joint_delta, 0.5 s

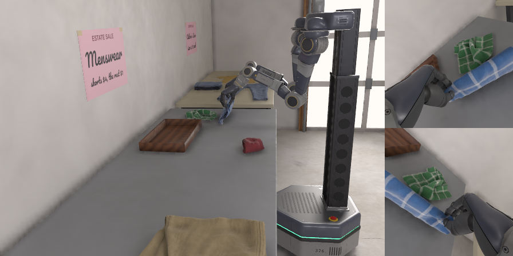R joints -7 10 17 105 4 -73 -9, 506 -240 864, 8 0 -100, 100 -2 8, 0, tips 16 42 123, 22 55 125, 4 54 124, -12 50 122, -27 52 109. L joints -45 22 15 90 -24 -73 25, 514 -15 865, 8 0 -100, -100 6 -8, 0, tips 15 -42 123, 21 -56 125, 4 -53 124, -13 -49 122, -28 -51 109. Torso joints 599. Base. Camera 389 1973 1357, 16 -94 -30, -99 -15 -5

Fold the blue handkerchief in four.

R493383498562531607511500t501507497i499493498m500499500r500500500l500500500 L463409479560457552578500t501492497i499508497m500501500r500499500l500500500 B500500500
